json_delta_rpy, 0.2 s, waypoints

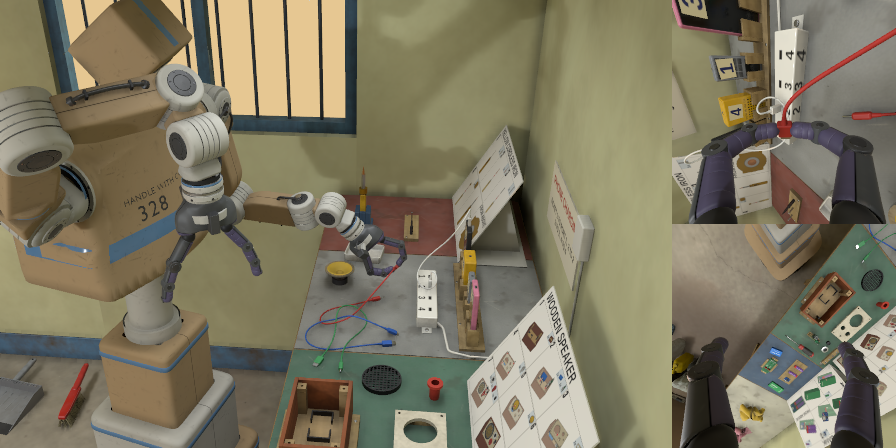R 342 -260 1251, 0 0 -100, 64 77 0, 126, tips 0 -74 146, 0 74 147. L 456 411 903, 68 23 -70, -65 -24 -72, 10, tips 0 15 129, 0 -12 130. Base. Camera 858 -1056 1854, -32 82 -48, 93 36 -1

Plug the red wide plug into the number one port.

{"right": {"position": {"x": 0.8, "y": 0.3, "z": -0.2}, "rotation": {"roll": -0.1, "pitch": 0.1, "yaw": 0.4}, "index": {"index_x": 0.0, "index_y": -0.1, "index_z": 0.0}}, "left": {"position": {"x": 3.1, "y": 44.1, "z": 4.5}, "rotation": {"roll": -26.4, "pitch": -11.6, "yaw": 24.3}, "grip": 0.00, "thumb": {"thumb_x": 0.0, "thumb_y": -6.0, "thumb_z": -3.0}, "index": {"index_x": 0.0, "index_y": 10.5, "index_z": -6.0}}, "base": {"forward": 0.1, "left": 0.1, "turn_left": -0.1}}
